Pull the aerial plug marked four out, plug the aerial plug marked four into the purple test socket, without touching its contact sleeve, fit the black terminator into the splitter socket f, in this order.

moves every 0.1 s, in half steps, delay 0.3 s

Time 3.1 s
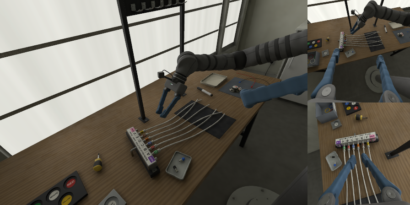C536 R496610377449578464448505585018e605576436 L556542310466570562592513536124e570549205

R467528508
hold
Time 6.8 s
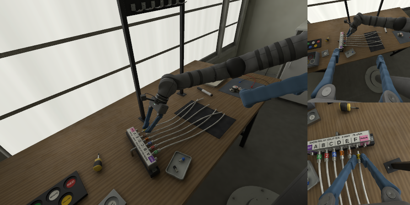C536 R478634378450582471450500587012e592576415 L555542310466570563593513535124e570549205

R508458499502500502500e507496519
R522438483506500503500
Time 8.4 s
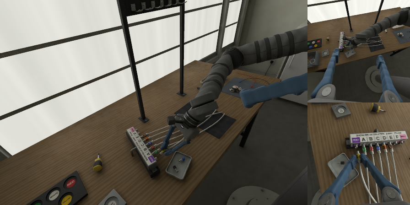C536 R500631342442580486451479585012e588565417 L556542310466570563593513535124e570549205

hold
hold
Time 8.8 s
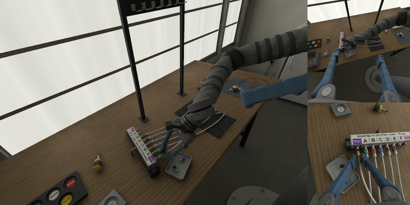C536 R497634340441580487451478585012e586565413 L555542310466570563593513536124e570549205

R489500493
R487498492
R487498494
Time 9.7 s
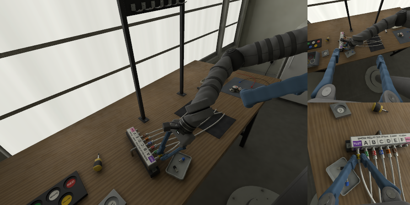C536 R495634339442580488452478585012e585565411 L556542310466570563593513535124e570549205

R491498495
R487498494
R485496490
R480496488
R480494488
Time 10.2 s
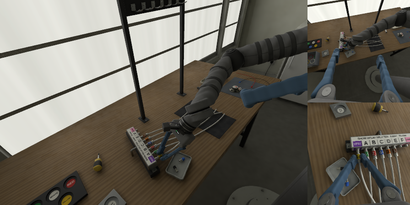C536 R495634339442580488452478585012e585565411 L556542310466570563593513535124e570549205

R480494488
hold
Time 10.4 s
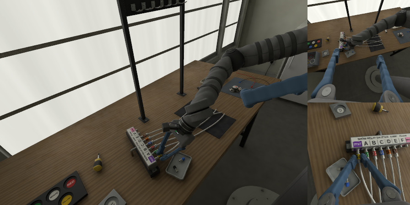C536 R495634339442581488452478585012e585565410 L556542310466570563593513535124e570549205

hold
hold
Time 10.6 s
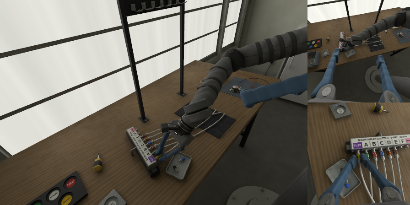C536 R494634339443581488452478585012e584565409 L556542310466570563593513535124e570549205

hold
hold
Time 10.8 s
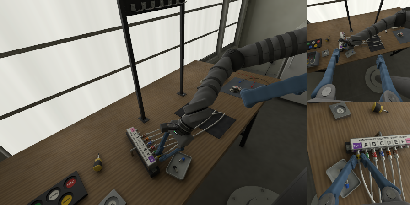C536 R494634339443581488452478585013e584564409 L556542310466570563593513535124e570549205

R493496495
R498498498
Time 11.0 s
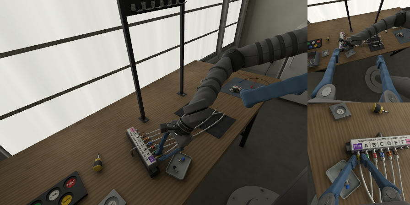C536 R493634338442581488452478585012e584564409 L556542310466570563593513535124e570549205

R500500500
R504500501
R504500503
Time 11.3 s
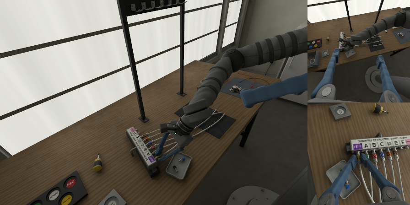C536 R493634338442581488452478585012e584565409 L556542310466570563593513536124e570549205

hold
hold
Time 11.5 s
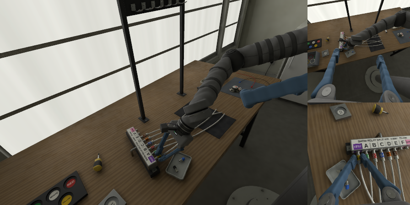C536 R493634338442580487451478585012e584565409 L555542310466570563593513536124e570549205

R502500500
R500500500500500500510
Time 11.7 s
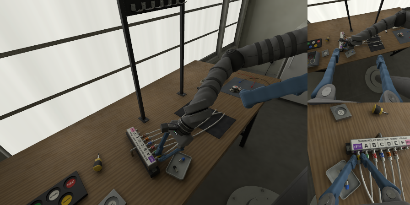C536 R493634338441580487451478585012e584565410 L555542310466570563593513535124e570549205

R500500500500500500506
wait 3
R495500505
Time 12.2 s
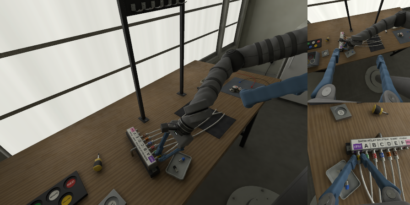C536 R493634338441580487451478585012e584565409 L555542310466570563593513535124e570549205

R498500502
R502496502
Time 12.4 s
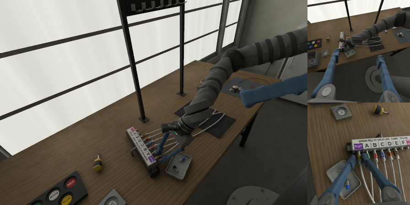C536 R494634338441580487451478584021e584565409 L556542310466570563593513535124e570549205

R508490501
R517476504500498500500
R527464505502492498500
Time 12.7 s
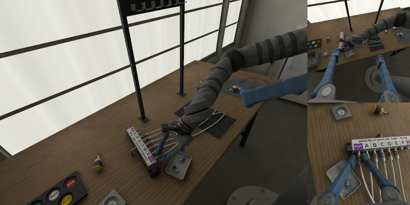C536 R494634338441580487451478585018e584565409 L556542310466570563593513535124e570549205

R533460504501482496500
R534462499503472494500
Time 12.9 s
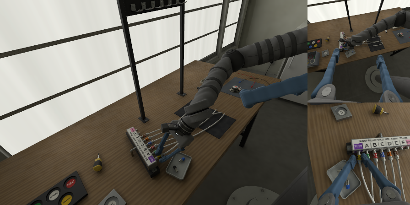C536 R494633338441580487451478585018e584565410 L555542310466570563593513535124e570549205

R526474499503464494500
R516486496503458492500
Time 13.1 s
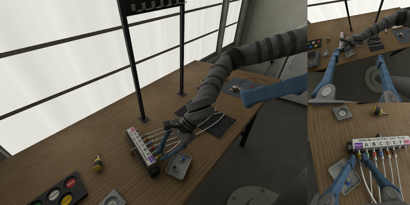C536 R496630339441580486450478584018e585563412 L555542310466570563593513535124e570549205

R509496495503456492500
R505498495503456492500
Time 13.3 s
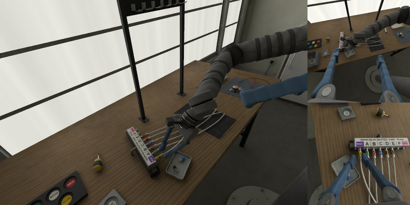C536 R499627339444581483444478580018e585560416 L556542310466570563593513535124e570549205

R507500493503456492500
R507502495503458490500
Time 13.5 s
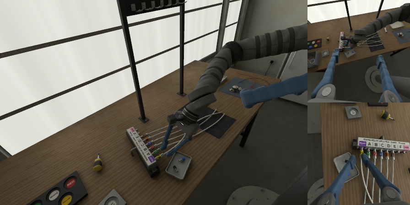C536 R501625338448582477434478572018e586558418 L556542310466570563593513535124e570549205

R507502493503456492500
R507500493503456492500
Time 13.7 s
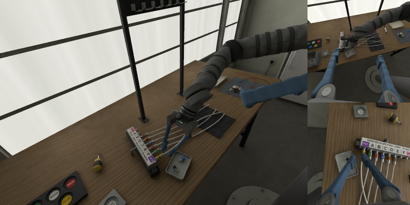C536 R502625338454584471424479561018e586557419 L556542310466570563593513535124e570549205

R509500493503456492500
R509500493503456492500
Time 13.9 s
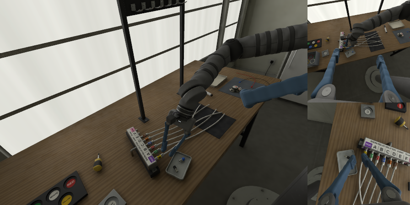C536 R502625337461586466416481551018e585556419 L556542310466570563593513535124e570549205

R509502495503456492500
R507502495503456492500
